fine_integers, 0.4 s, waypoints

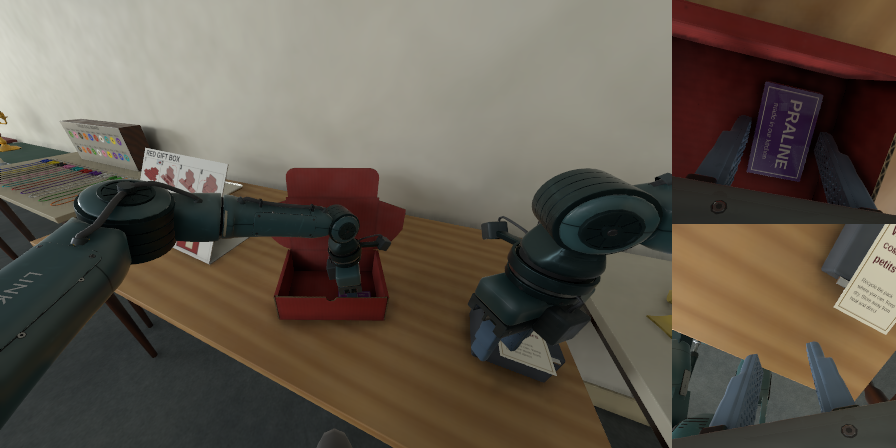R 294 -222 940, 0 0 -100, 26 -97 0, 39. L 489 -46 808, 0 -18 -98, -100 1 0, 56. Base. Camera 119 -1 1244, 85 0 -53, -1 -100 0
29371,-22152,93952,-31129,-4146,-59,3924,48903,-4625,80832,21180,-21418,1919,5625,0,0,0

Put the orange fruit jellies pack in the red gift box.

29419,-22075,93898,-31130,-4144,-65,3924,48923,-2533,89137,21158,-21343,2017,8525,-6,-3,-1
